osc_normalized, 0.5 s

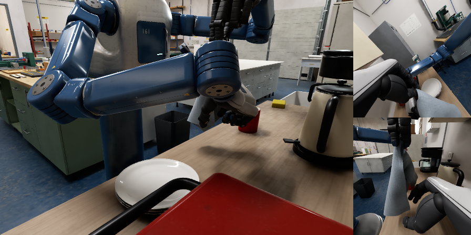R 666 -206 127, -54 27 -80, 30 95 11, 55, tips 21 28 177, 34 104 179, 9 105 178, -14 57 94, -30 56 84. L 647 -172 338, 2 -34 -94, -6 94 -34, 0, tips 21 -61 176, 36 -72 179, 9 -71 177, -15 -61 79, -31 -59 72. Camera 989 -747 344, -62 71 -32, 75 66 0

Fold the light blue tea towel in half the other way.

[-0.083, 0.004, -0.013, -0.005, -0.002, 0.005, 0.19, 0.000, 0.000, 0.000, 0.000, 0.000, 0.000, 0.000, 0.000, 0.000, 0.000, 0.000, 0.000, 0.000, 0.000, 0.000, 0.000, 0.001, 0.000, 0.000, 0.000, 0.000, 1.00, 0.000, 0.000, 0.000, 0.000, 0.000, 0.000, 0.000, 0.000, 0.000, 0.000, 0.000, 0.000, 0.000, 0.000, 0.000]
